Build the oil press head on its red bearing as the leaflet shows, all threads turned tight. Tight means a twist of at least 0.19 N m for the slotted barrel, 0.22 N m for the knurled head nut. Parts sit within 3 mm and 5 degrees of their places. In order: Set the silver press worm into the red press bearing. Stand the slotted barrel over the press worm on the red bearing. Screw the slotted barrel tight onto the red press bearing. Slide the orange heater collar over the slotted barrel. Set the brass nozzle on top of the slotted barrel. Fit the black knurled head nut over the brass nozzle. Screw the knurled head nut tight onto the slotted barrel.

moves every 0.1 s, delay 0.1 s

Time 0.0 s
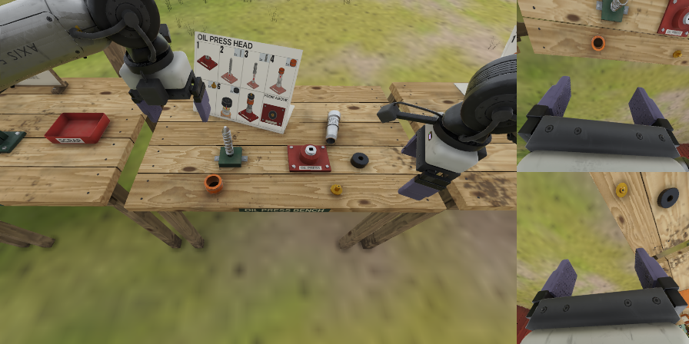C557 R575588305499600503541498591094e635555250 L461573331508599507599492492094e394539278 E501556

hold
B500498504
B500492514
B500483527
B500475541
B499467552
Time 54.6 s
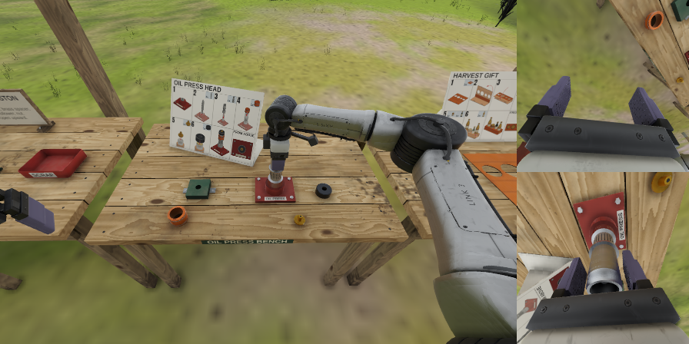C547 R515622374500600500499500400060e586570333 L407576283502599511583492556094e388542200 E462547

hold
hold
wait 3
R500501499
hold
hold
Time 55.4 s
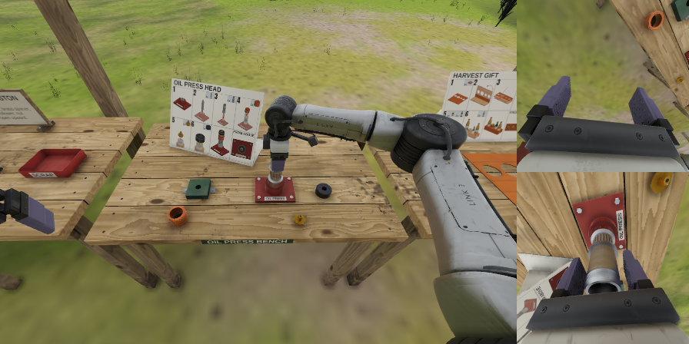C547 R515622373500600500499500400060e586571333 L407576283502599511583492556094e388542200 E462547

hold
R500489500500500500510
R500477500500500500531
R497461500500498500500
R493453498501493501534e496480499
R479463491503481502500e488482501
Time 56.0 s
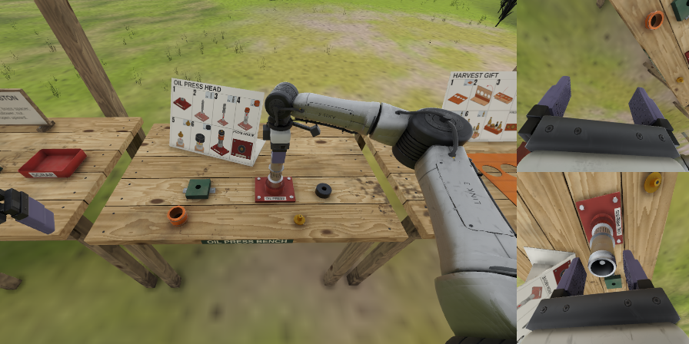C547 R514610373500600500501500400061e586567333 L407576283502599511583492556094e388542200 E462547

R465483485505469502500
R458497482506463501500
R457500481507461501500
R457502481508462501500
R457504482508462500500
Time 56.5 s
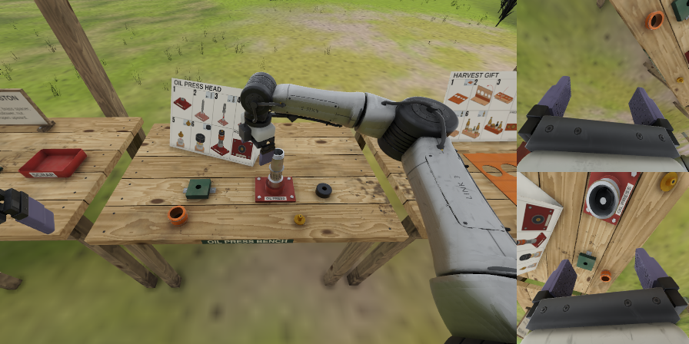C547 R496603365494599509557510419094e577562335 L407576283502599511583493556094e388542200 E462547

R454509480508462499500
R452514479509463498500e466501501
R451520479510463498500e463503500
R450525478510463497500e461506498
R450531478510465496500
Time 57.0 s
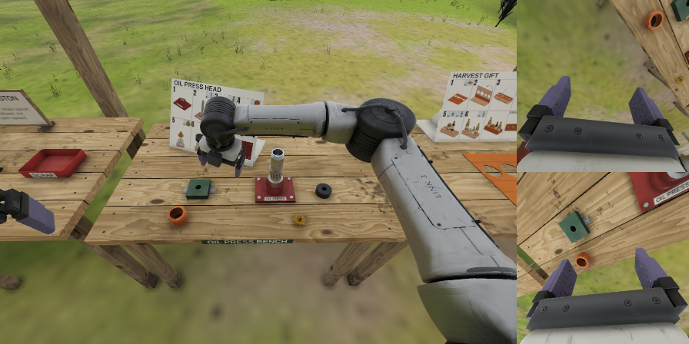C547 R470610354488597519596517477094e559564336 L407576283502599511583492556094e388542200 E462547

R450534478510468496500
R451535478509470496500
R453537479509471496500
R457536481509474496500
R463532484508479496500
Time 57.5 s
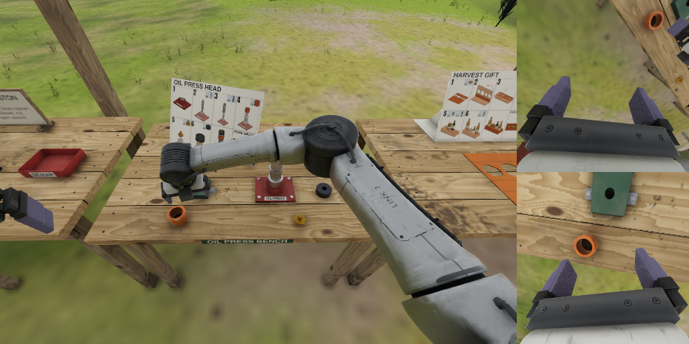C547 R444628343482595527593507535094e536571332 L407575283502599511583493556094e388542200 E462547

R473524489506485497500
R482516493504490498500
R492507497502495499500
R498502499
hold
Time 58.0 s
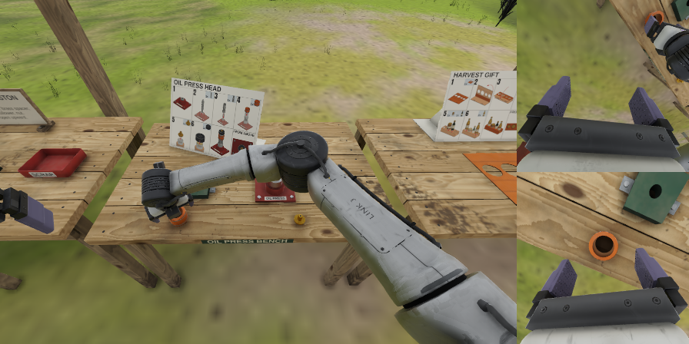C547 R434638338480593531584500555094e522577327 L407575283502599511583493556094e388542200 E462547

hold
R498509503500500500497
R496518507500500500491
R495527509
R494530510500500501493
R494529509
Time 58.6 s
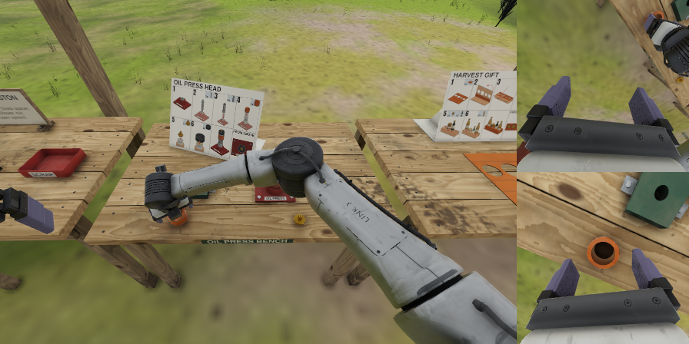C547 R432644341480593531584500555085e520581326 L407575283502599511583492556094e388542200 E462547

R495522507e491511494
R498512504
R500504502
hold
R500500500500500500460
